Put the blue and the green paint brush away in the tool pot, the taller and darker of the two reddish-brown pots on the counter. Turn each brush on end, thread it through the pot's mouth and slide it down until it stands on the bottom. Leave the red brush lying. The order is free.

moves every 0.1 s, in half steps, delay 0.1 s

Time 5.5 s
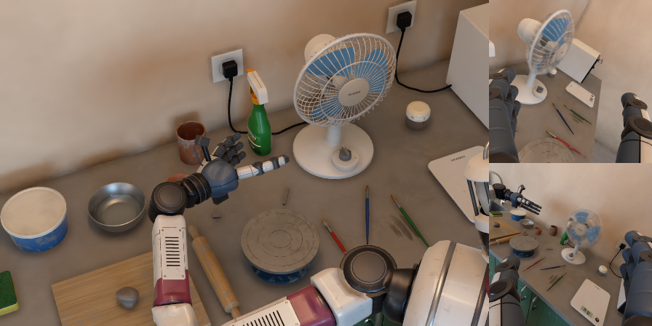C546 R642763492421507561555463575126t500425645i523574647m500574647r477574647e737771395 L495790537576507564561460432126t500576645i523426647m500426647r477426647e465803423

hold
Li500498499r500498499
Li500490495r500490495
Li500486493r500486493
Li500480489r500480489
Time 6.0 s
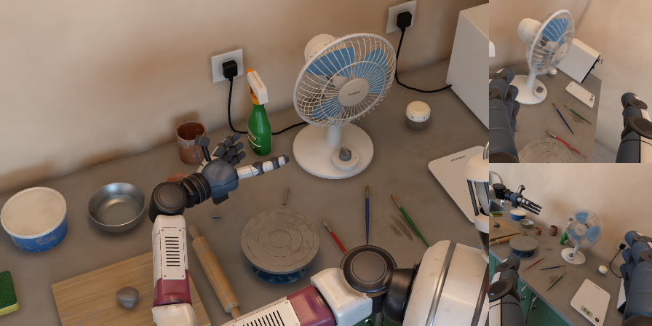C546 R642763492421507561555463575126t500425645i523574647m500574647r477574647e737771395 L495790537576507564561460432126t500576645i523421644m500426647r477421644e465803423

Li500485491r500485491
Li500487491r500487491
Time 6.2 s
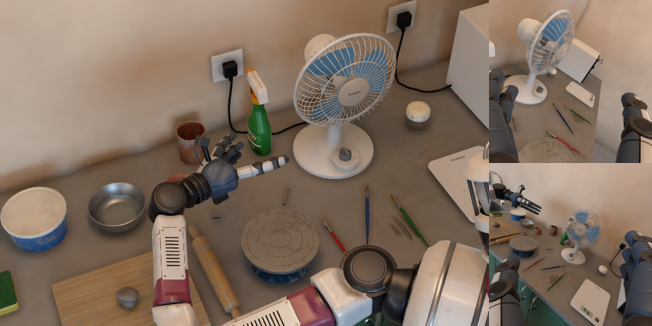C546 R642763492421507561555463575126t500425645i523574647m500574647r477574647e737771395 L495790537576507564561460432126t500576645i523409638m500426647r477409638e465803423

Li500491493r500491493
hold
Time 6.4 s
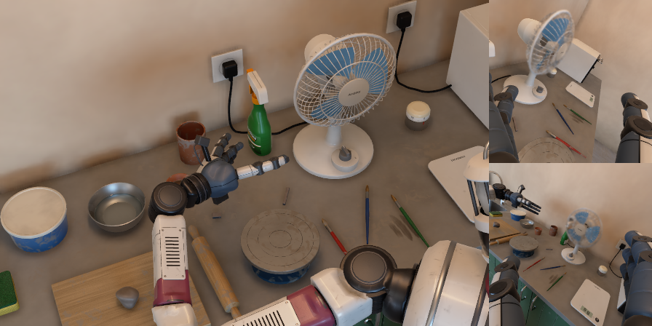C546 R642763492421507561555463575126t500425645i523574647m500574647r477574647e737771395 L495790537576507564561460432126t500576645i523402633m500426647r477402633e465803423

Lt500499500m500501500
L506508511500498500500t500491500m500509500
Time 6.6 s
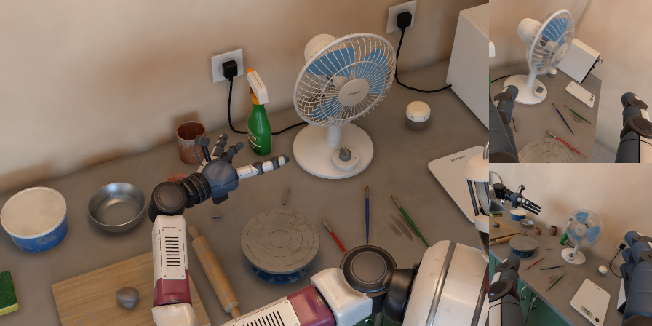C546 R642763492421507561555463575126t500425645i523574647m500574647r477574647e737771395 L495790537576507564561460432126t500576645i523398630m500426647r477398630e465803423

L515520526502496499500t500488500m500512500
L530536548503492498500t500489500m500511500
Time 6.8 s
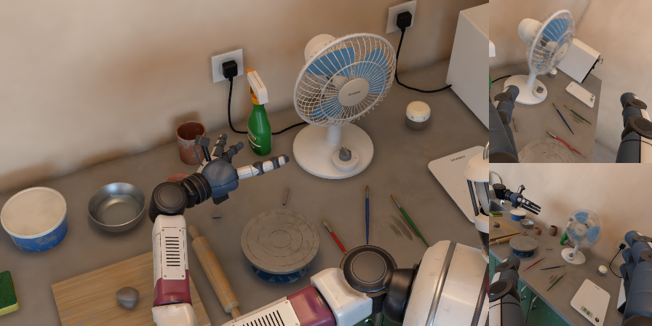C546 R642763492421507561555463575126t500425645i523574647m500574647r477574647e737771395 L496791537576507565562460432126t500573645i523398630m500429647r477398630e465804423

L540550565503488498500t500491499m500511499
L549558573502484496500t500493500m500511500
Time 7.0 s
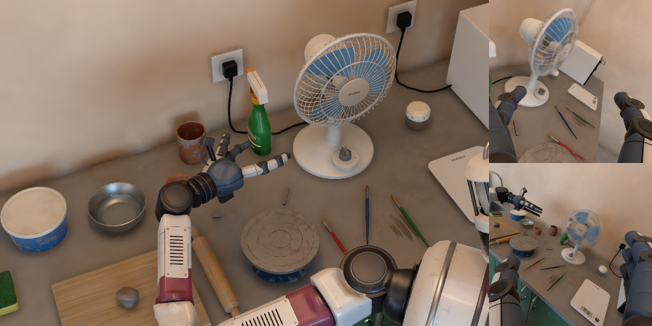C546 R642763492421507561555463575126t500425645i523574647m500574647r477574647e737771395 L500795544574505567563460434108t500564645i523398630m500439647r477398630e464806428

L553562578502482496500t500494500m500511500
L556564578500480497500t500494500m500512500
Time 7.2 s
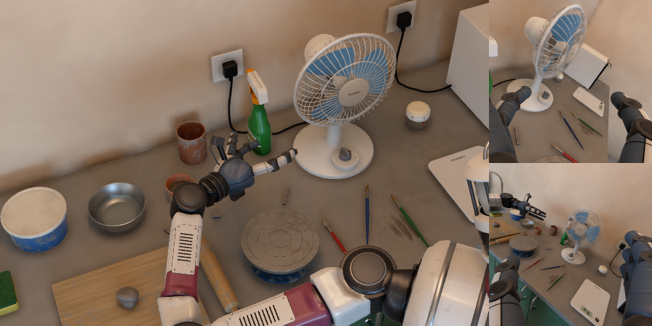C546 R642763492421507561555463575126t500425645i523574647m500574647r477574647e737771395 L503800550571504570565460436099t500561645i523398630m500444647r477398630e463807430

L559564576497480500500t500493500m500512496
L562566573496480501500t500492499m500512491
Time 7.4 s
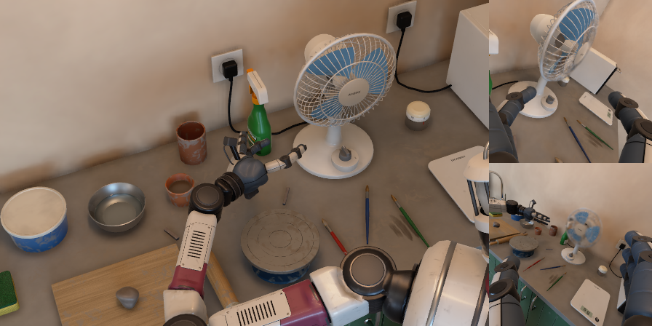C546 R642763492421507561555463575126t500425645i523574647m500574647r477574647e737771395 L509806558566503575569459440089t500558646i523398630m500451647r477398630e462809435

L565566571492478503500t500491500m500513485
L570566567488476504500t500491499m500511488
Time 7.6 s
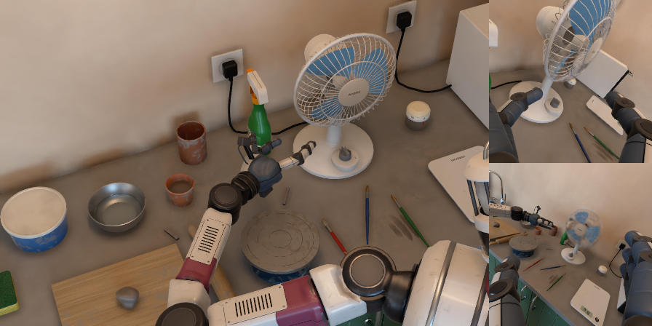C546 R642763492421507561555463575126t500425645i523574647m500574647r477574647e737771395 L517815568560504580574458447073t500553645i523398630m500462641r477398630e460810446

L573566562484476505500t500491495m500510492
L575562551478476507500t500491492m500510498
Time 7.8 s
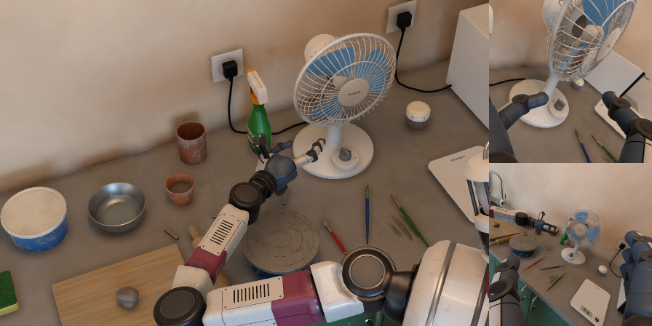C546 R642763492421507561555463575126t500425645i523574647m500574647r477574647e737771395 L522820573555507583577457453063t500549645i523398630m500468633r477398630e460809451

L575560541472476509500t500491489m500506499
L575554525469478512500t500488487m500505500
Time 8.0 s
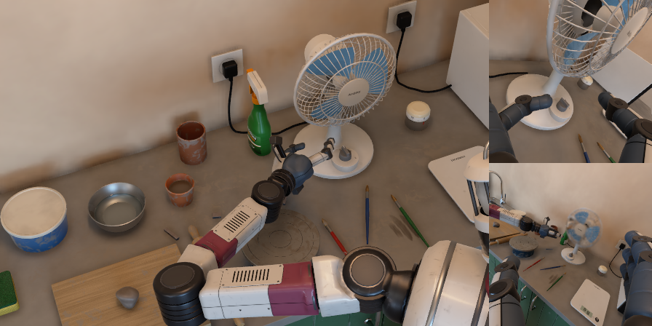C546 R642763492421507561555463575126t500425645i523574647m500574647r477574647e737771395 L531828580545517588583456465049t500541640i523398629m500475631r477398630e459798470

L568546513466480511500t500489491m500503500
L558538500464484513500t500491495
